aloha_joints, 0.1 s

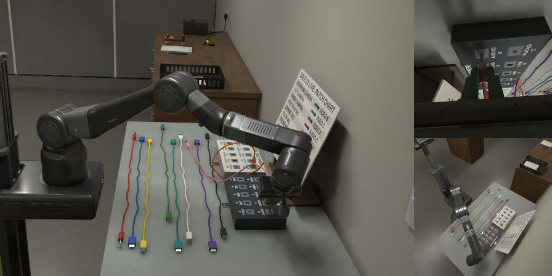R joints 28 71 24 34 103 -116, 693 -257 944, -1 62 -79, -100 -1 0, 13. Torso joints 475. Base. Camera 369 -1478 1664, 9 91 -39, 100 -8 6
[0.484, 1.246, 0.417, 0.593, 1.790, -2.024, 0.11, 0.475, 0.000, 0.000, 0.000]

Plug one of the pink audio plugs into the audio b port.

[0.484, 1.261, 0.420, 0.589, 1.775, -2.034, 0.00, 0.475, 0.000, 0.000, 0.000]
